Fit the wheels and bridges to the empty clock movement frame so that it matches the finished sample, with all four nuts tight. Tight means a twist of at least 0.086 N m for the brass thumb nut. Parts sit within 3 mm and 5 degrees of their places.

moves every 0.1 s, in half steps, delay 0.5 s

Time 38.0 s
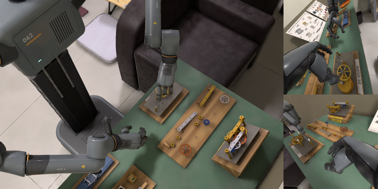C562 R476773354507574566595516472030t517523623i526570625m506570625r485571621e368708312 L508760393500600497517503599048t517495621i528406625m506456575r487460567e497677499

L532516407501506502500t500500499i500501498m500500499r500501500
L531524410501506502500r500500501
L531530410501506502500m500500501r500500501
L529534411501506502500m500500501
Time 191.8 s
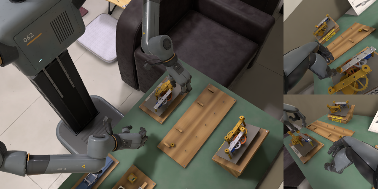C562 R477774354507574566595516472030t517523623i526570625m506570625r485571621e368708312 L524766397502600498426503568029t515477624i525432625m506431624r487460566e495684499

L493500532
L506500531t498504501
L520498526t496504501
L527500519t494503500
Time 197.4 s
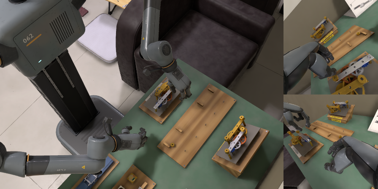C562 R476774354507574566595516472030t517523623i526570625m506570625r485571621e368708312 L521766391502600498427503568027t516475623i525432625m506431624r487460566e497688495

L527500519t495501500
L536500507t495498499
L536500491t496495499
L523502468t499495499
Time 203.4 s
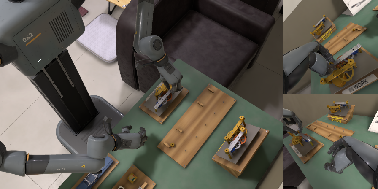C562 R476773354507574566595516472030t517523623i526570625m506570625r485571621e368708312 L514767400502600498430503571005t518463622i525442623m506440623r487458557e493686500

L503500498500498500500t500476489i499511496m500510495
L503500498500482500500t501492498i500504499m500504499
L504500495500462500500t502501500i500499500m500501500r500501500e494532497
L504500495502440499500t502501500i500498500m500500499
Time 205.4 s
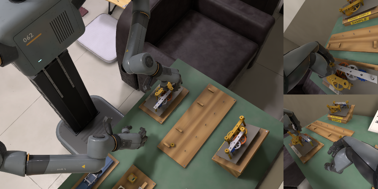C562 R476774354507574566595516472030t517523623i526570625m506570625r485571621e368708312 L516767399503600501400503491014t517472623i525441625m506441625r487460567e488710487

L501498502498558501500t503469485
L500498500498558501500r500500497
L500498500498560501500i499518492m500516491
R500500500 L499498498500560500500t499474489i499516493m500513493r500499497
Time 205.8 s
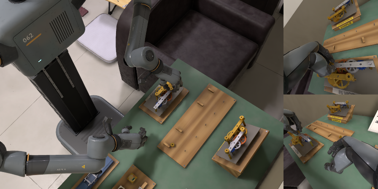C562 R476774354507574566595516472030t517523623i526570625m506570625r485571621e368708312 L515768399503600500403503525006t518465622i524443624m506443624r487460564e489702493

L499498498500554500500m500512493
L496498498498534501500t497471486i498519491m500512493r500499498
Lt497469485i498521491m500512493r500499498
Lt496470485i498522490r500499499
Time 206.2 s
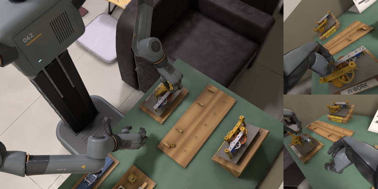C562 R476774354507574566595516472030t517523623i526570625m506570625r485571621e368708312 L515768400502600498423503564005t521465622i524442624m506445624r487460560e492689500

Lr500499499
L497498495500498500500t498477490i499517493m500509494
L497496495500488500500t498492497i500506498m500503498
L497496495498474501500t500501500i500499500m500499500r500501500e496518498
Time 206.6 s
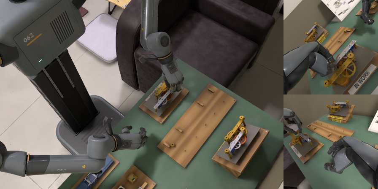C562 R476774354507574566595516472030t517523623i526570625m506570625r485571621e368708312 L515768400501600497446503584004t522464622i525441625m506447623r487459558e495679501

L495496496498468501500t500501500i500499500m500499500
L495496496498470501500t500501500i500498500m500498500
L495490496500480500500t500501500i500498500m500498500
L497484495t499505500i501495500m500493500r500500502
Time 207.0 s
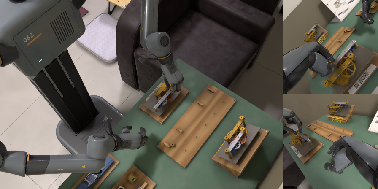C562 R476774354507574566595516472030t517523623i526570625m506570625r485571621e368708312 L515768400501600498445503583005t522464622i525440625m506446623r486458556e495679501

L499482498t496507501m500491500r500501505
R500500500 L501484502t496505501m500491500r500501507
R501500502 Lt496501501i500499500m500496501
L501498502r500500505
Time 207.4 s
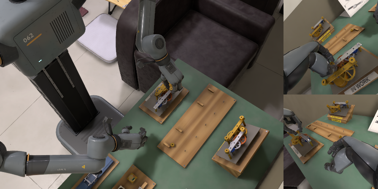C562 R476774354507574566595516472030t517523623i526570625m506570625r485571621e368708312 L515767400502600498429503571010t523467623i525438625m506443624r487459556e494683501

Lm500501500
Lt499500500
L499498498r500500501
L499486494
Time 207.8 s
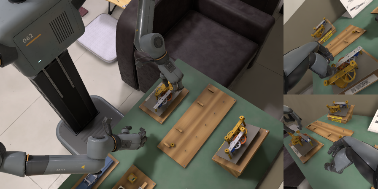C562 R476774354507574566595516472030t517523623i526570625m506570625r485571621e368708312 L515764399502600498428503569023t519473623i525434625m506433624r487460562e494682501

L500476484498500501500
L500480452499502503500
R499500498 L497492416501506502500
L497498395500508500500e529566423
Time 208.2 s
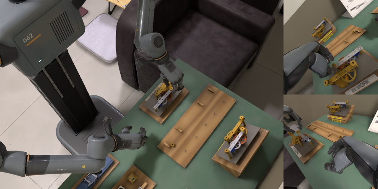C562 R476774354507574566595516472030t517523623i526570625m506570625r485571621e368708312 L515764399502600498428503569022t517472624i525434625m506434624r487460566e494682501

L496502389500508500500e528562412
L497514391500508500500e520560407
L496526394499508498500e512558405
L496538403499508498500
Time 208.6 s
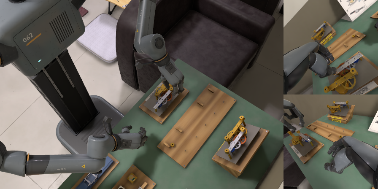C562 R476773354507575566595516472030t517523623i526570625m506570625r485571621e368708312 L515760392501600497429502570022t517472624i525434625m506434624r487460566e496683499

L497550407499508498500
L497556411500508500500
L496556421498506501500
L499542443497504499500
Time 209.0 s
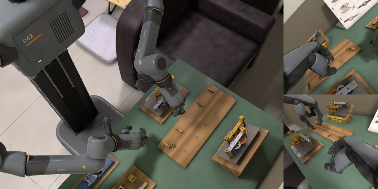C562 R476774354507574566595516472030t517523623i526570625m506570625r485571621e368708312 L514762369500600498433502574022t517472624i525434625m506434624r487460566e501697480

L499528466499504498500
L501512486
hold
L502502503
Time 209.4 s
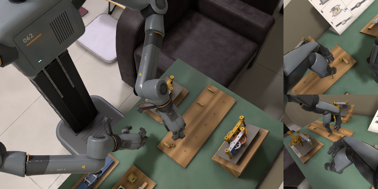C562 R476774354507574566595516472030t517523623i526570625m506570625r485571621e368708312 L513773348500600498438502578022t517472624i525434625m506434624r487460566e501707460

L501500502
hold
hold
L500508500
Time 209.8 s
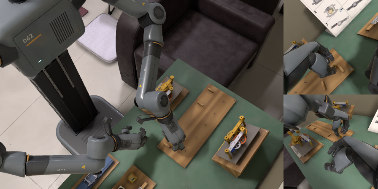C562 R476774354507574566595516472030t517523623i526570625m506570625r485571621e368708312 L513778342501600498440502580022t517472624i525434625m506434624r487460566e499711450

L499516503498500501500
L499522503
L500522500
L500520500
L500514500
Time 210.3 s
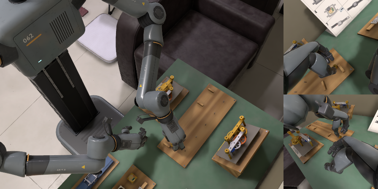C562 R476774354507574566595516472030t517523623i526570625m506570625r485571621e368708312 L513778342501600497439503580022t517472624i525434625m506434624r487460566e498711451

hold
Lt500495500i499506500m500505500
hold
Lt500495500i499506500m500505500
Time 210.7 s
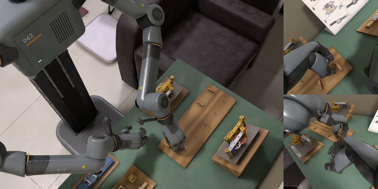C562 R476774354507574566595516472030t517523623i526570625m506570625r485571621e368708312 L513783342500600497439503580022t517472624i525434625m506434624r487460566e497712450

Lt501498499i500502499m500501500
Lt501489497i500505498m500504498r500500499
Lt502479493i499510496m500508496r500500497
Lt503471489i499514495m500513494
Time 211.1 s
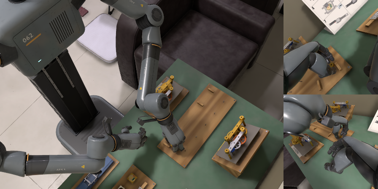C562 R476773354507574566595516472030t517523623i526570625m506570625r485571621e368708312 L513784342500600497439503580019t516472624i525436625m506436625r487460566e497713450

Lt505467484i499517493m500516492r500500497
Lt504469486r500500497
Lt504473488i499514495m500515493
Lt503476490i499512495m500512494r500500497
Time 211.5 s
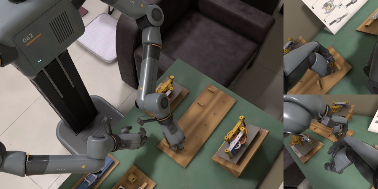C562 R476774354507574566595516472030t517523623i526570625m506570625r485571621e368708312 L513784342500600497439503580010t517467623i525442624m506440624r487460566e497713450

Lt503480492i499510496m500511495
Lt502484494i499508497m500508496r500499497
L498500501t501489497i500505498m500506498
L498496501t501491497i500504498r500499498e504494500
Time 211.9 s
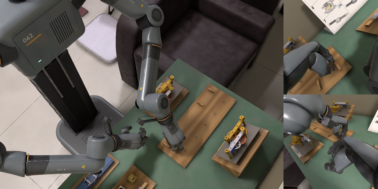C562 R476774354507574566595516472030t517523623i526570625m506570625r485571621e368708312 L513784342501600497439503580006t517464622i524444623m506440624r487460562e497713450

L500490500t501492497m500505498r500499498e507490500
L502486499t501492498i500504499m500506498
L500480500t501489497i500506499m500508497r500499499
L500472500t502484494i499508497m500510495
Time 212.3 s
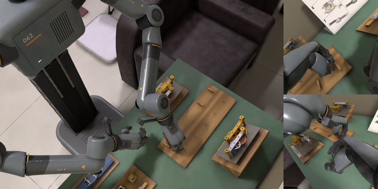C562 R476774354507574566595516472030t517523623i526570625m506570625r485571621e368708312 L513784342501600497439503580006t517464622i524443624m506440624r487459559e496713450

L500470500t502484494m500509496
L501474502t502486496i500506498m500507497
L501482502t501487496
hold
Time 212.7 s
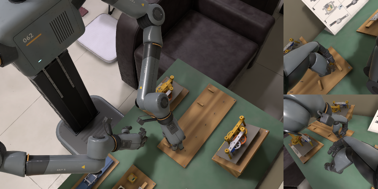C562 R476774354507574566595516472030t517523623i526570625m506570625r485571621e368708312 L513782342501600497439503580008t517466623i524443624m506440624r486458556e497712450

L499498498t501488496
Lt501490497i500505498m500505498
Lt501491497i500504498
L498496504500496500500t501492498m500504498
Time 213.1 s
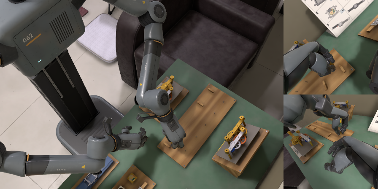C562 R476774354507574566595516472030t517523623i526570625m506570625r485571621e368708312 L513776342501600497439503579007t517465623i524443624m506441624r486457556e499710452

L496490509500492500500m500505498
L493482520500484500500t501490497m500506497
L488468530499474498500t501488496i500505498m500507497
L481456543499462498500
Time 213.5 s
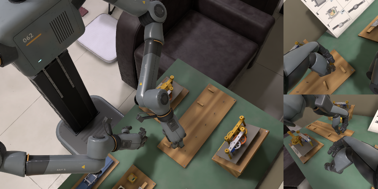C562 R476774354507574566595516472030t517523623i526570625m506570625r485571621e368708312 L513776342501600497439503580007t517466623i524443624m506440624r486457556e499710451

L475450556499452498500e487512526
L471454565499446498500t501487496i500506499e485516525
L470464571499444498500t501486495i500506498m500508496e476522523
L465478576500442500500e468528521
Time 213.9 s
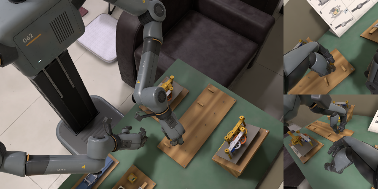C562 R476774354507574566595516472030t517523623i526570625m506570625r485571621e368708312 L512773345501600497433503574008t517466623i524443624m506441624r486457556e499710453

L463490579500444500500t501488496m500507497
L467500575501450497500
L471504565501456497500
L479508547502468499500
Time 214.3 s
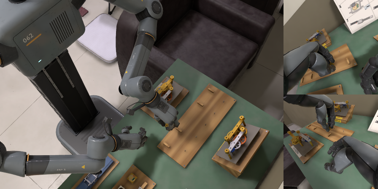C562 R476774354507574566595516472030t517523623i526570625m506570625r485571621e368708312 L507763357503600496411505545007t517465623i524443624m506440624r486457556e496713459

L487516526502482499500
L494518510502492499500
hold
hold
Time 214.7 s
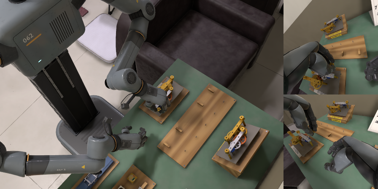C562 R476774354507574566595516472030t517523623i526570625m506570625r485571621e368708312 L500761373506600497401506508007t517465623i524443624m506441624r486457556e488719465

hold
L500504500
L500506500501500502500
L500506500
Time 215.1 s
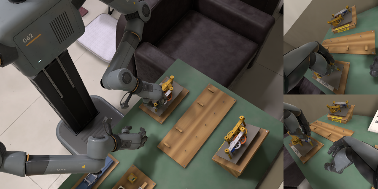C562 R476774354507574566595516472030t517523623i526570625m506570625r485571621e368708312 L498763378506600498400506496007t517465623i524443624m506441624r486457556e484722467

L500506500
L500508500
L500510500
hold
hold
